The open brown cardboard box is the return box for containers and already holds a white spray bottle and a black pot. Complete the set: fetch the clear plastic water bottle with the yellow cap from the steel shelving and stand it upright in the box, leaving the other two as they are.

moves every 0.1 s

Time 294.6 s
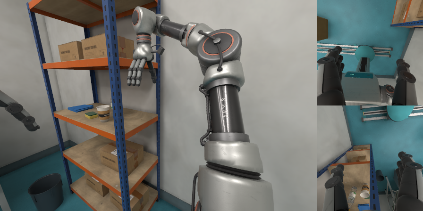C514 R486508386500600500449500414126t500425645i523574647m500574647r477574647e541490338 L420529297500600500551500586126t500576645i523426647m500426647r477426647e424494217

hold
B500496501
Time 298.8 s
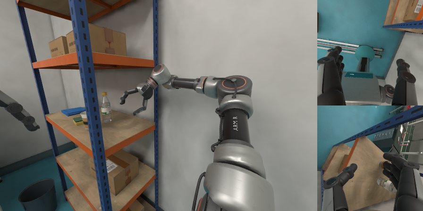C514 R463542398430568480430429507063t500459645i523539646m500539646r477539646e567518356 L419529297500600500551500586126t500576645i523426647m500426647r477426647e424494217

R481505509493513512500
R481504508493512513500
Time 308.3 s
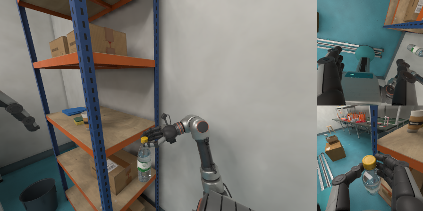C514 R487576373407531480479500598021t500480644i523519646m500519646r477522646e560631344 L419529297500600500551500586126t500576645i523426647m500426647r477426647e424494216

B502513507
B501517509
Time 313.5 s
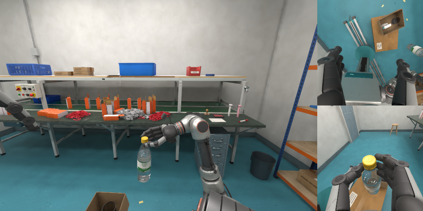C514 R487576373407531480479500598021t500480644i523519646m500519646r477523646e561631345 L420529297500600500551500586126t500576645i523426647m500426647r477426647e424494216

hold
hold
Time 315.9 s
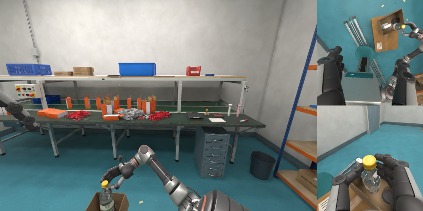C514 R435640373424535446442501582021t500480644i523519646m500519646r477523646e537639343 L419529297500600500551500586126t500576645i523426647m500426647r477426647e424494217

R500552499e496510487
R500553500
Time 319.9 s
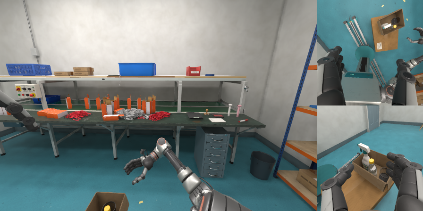C514 R462640391424535446442501582079t500450645i523547647m500548647r477548647e550631349 L419529297500600500551500586126t500576645i523426647m500426647r477426647e424494217

hold
hold
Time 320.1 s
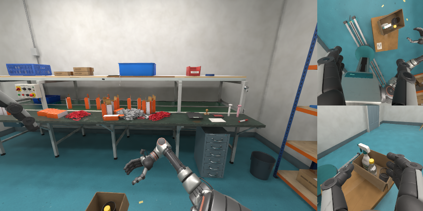C514 R462640391424535446442501582079t500450645i523547647m500548647r477548647e550631349 L419529297500600500551500586126t500576645i523426647m500426647r477426647e424494217

hold
hold
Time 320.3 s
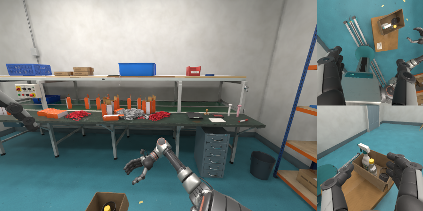C514 R462640391424535446442501582079t500450645i523547647m500548647r477548647e550631349 L419529297500600500551500586126t500576645i523426647m500426647r477426647e424494217

done
